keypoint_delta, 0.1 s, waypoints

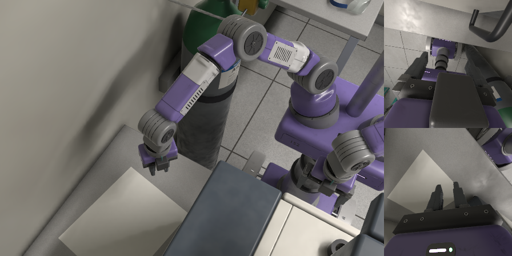R -35 1082 518, 0 100 0, 95 0 33, 28. L 385 992 418, 0 100 0, -87 0 49, 94. Camera 1213, 5 85 52, 100 -6 0

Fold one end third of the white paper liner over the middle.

R493530480507500488495500512 L500500500
